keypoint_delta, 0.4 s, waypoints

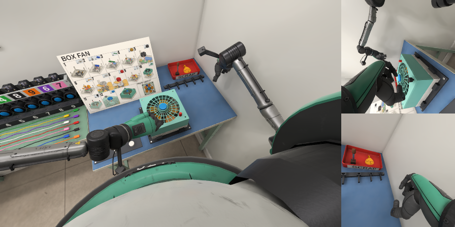R 226 469 494, -1 100 1, 36 0 93, 20, tips 17 22 106, 17 72 108, 6 43 75, -10 40 66, -21 39 60. L -85 479 240, -2 75 66, -97 13 -18, 14, tips 17 -26 106, 17 -68 108, 7 -43 74, -10 -41 65, -22 -39 59. Base. Head -15 59. Camera 1434, 0 86 51, 100 0 0

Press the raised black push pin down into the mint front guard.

R500500500498500496501500504t500500500i500500500m500500499r500500499l499500499 L500476530497544417481545434t500499500i500500500m500500500r500500501l500500500 B500500500
